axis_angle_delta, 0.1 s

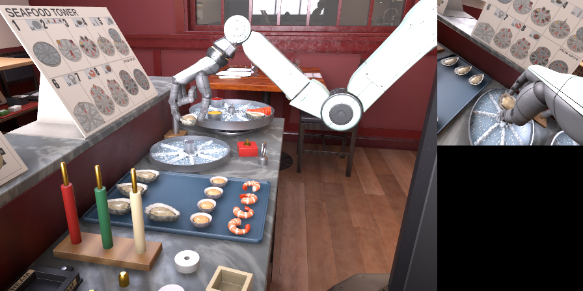R 566 -410 136, 12 13 -98, 82 -58 3, 27, tips 20 24 149, 20 86 150, 8 53 78, -13 51 69. Base. Camera 959 430 404, -47 -81 -36, -86 50 0

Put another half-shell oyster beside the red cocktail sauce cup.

position: -2.5 -3.9 0.1; rotation: 0.02 0.03 -1.00 14.5; gripper: 1.1; thumb: 0.1 0.8 -0.1; index: 0.1 -0.7 -0.1; middle: 0.0 0.0 0.0; ring: 0.0 -0.1 0.1
base: 0.0 0.0 0.0
